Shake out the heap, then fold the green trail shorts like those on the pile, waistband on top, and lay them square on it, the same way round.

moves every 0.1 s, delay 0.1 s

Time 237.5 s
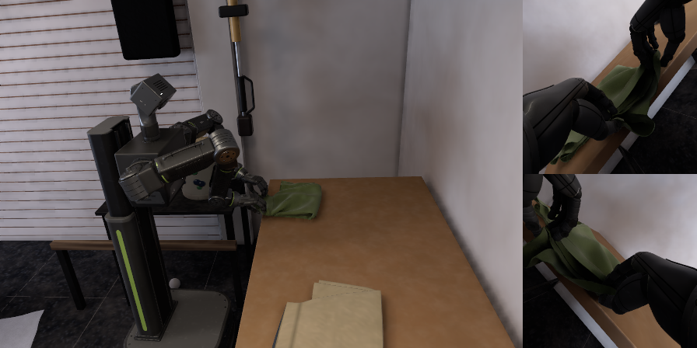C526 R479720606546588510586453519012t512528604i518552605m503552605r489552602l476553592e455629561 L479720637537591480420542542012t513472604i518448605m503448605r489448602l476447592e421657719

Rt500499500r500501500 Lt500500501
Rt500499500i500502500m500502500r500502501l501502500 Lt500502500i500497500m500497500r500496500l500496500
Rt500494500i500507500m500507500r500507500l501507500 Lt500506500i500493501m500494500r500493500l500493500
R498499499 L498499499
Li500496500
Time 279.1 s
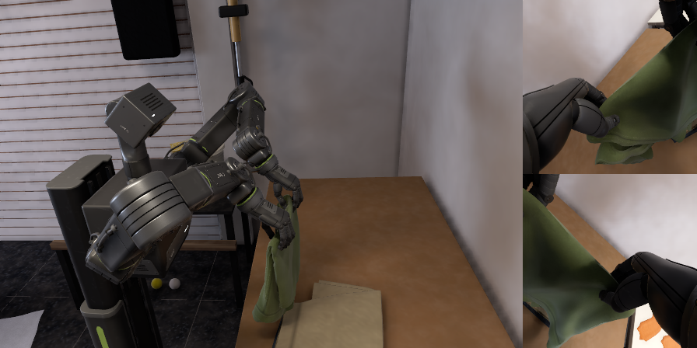C526 R498645444500600500599500486005t515535602i517553605m503552604r489550603l477549592e452580377 L506645481500600499404500529001t515463602i516448606m503450605r489455602l477455592e478592564

R489499502e496496502 L489499502 B508500501
R492499501 L492498501
B502500500
hold
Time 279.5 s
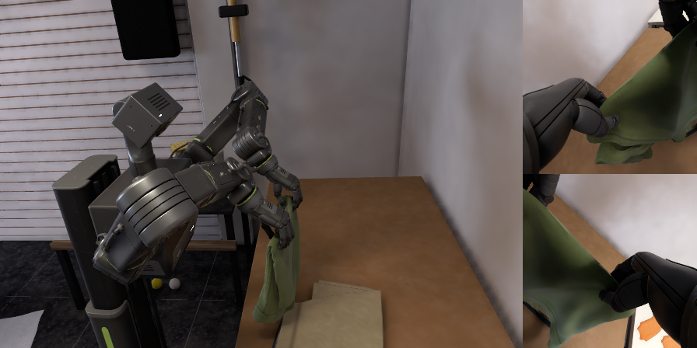C526 R498645444500600500599500487005t515535602i517553605m503552604r489550603l477549592e453579377 L505645482500600500404500529001t515463602i516448606m503450605r489455602l477455592e480591564

L498499500
hold
hold
hold
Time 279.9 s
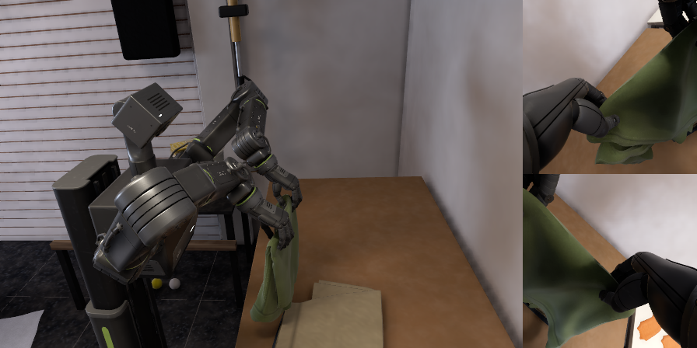C526 R497645444500600500599500487005t515535602i517553605m503552604r489550603l477549592e453579377 L505645481500600500404500529001t515463602i516448606m503450605r489455602l477455592e481591564

hold
hold
hold
hold
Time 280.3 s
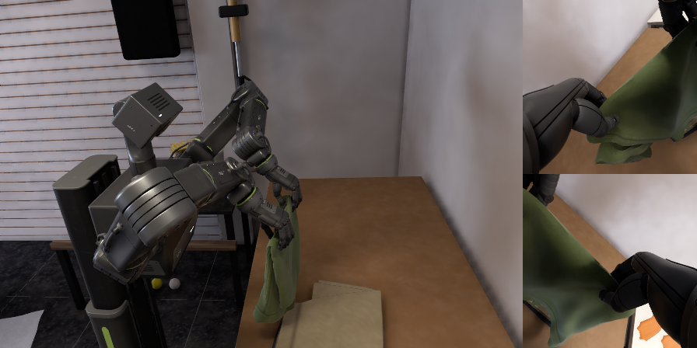C526 R497645444500600500599500487005t515535602i517553605m503552604r489550603l477549592e453579377 L505645482500600500404500529001t515463602i516448606m503450605r489455602l477455592e481591564

R499506498500500501500e499498502 L499506498500500501500e501497496
R499513497501500502500e499496503 L499513497501500502500e504498493
R500519496501499503500e502500502 L500520495502499503500e508501490
R501522495501499504500e507505500 L501524495502499503500e511505489
